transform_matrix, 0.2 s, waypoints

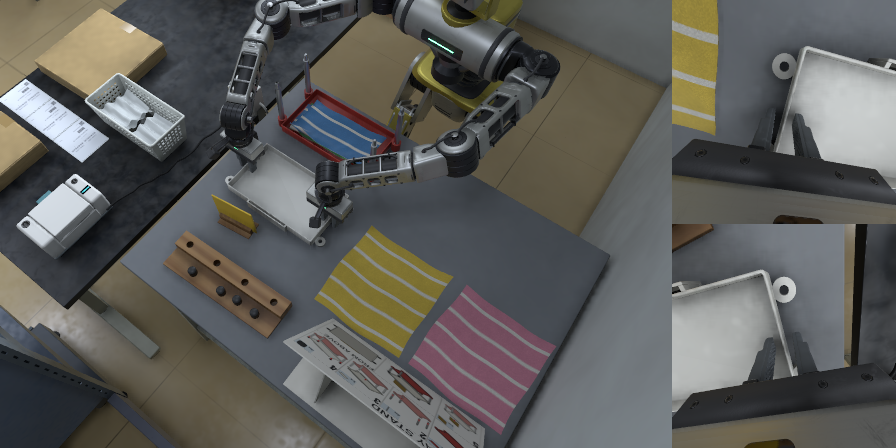R 555 -281 21, 0 0 -100, 6 -100 0, 25. L 537 4 20, 0 0 -100, 7 -100 0, 25. Base. Camera 1001 428 1236, -34 -30 -89, -65 76 -1
right matrix: 0.998 0.061 0.003 0.555 0.061 -0.998 0.004 -0.281 0.004 -0.004 -1.000 0.021; gripper: 0.025
left matrix: 0.998 0.068 0.000 0.537 0.068 -0.998 -0.002 0.004 0.000 0.002 -1.000 0.020; gripper: 0.025
base: 0.000 0.000 0.000

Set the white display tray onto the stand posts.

right matrix: 0.998 0.069 0.003 0.555 0.069 -0.998 0.004 -0.281 0.004 -0.004 -1.000 0.021; gripper: 0.000
left gripper: 0.000
